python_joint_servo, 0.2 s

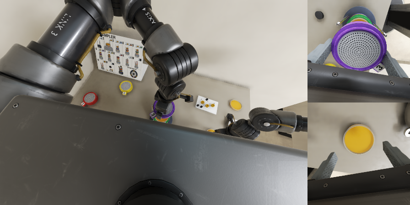R joints 70 63 -124 130 -51 -38 -51, 256 -370 78, 0 0 -100, 29 -96 0, 102. L joints 105 -10 -105 129 -68 1 -56, 294 -1 276, 0 0 -100, -97 22 0, 105. Torso joints 879. Base. Camera 108 11 751, 39 8 -92, 20 -98 0
right.servo_j([1.219, 1.092, -2.156, 2.267, -0.892, -0.665, -0.884])
right.gripper.move(0.102)
left.servo_j([1.825, -0.167, -1.828, 2.259, -1.187, 0.009, -0.973])
left.gripper.move(0.105)
torso.move(0.879)
base.move(0.000, 0.000, 0.000)

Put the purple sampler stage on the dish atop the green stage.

right.servo_j([1.220, 1.093, -2.155, 2.267, -0.891, -0.663, -0.886])
left.servo_j([1.797, -0.176, -1.852, 2.247, -1.187, -0.021, -0.982])
left.gripper.move(0.095)
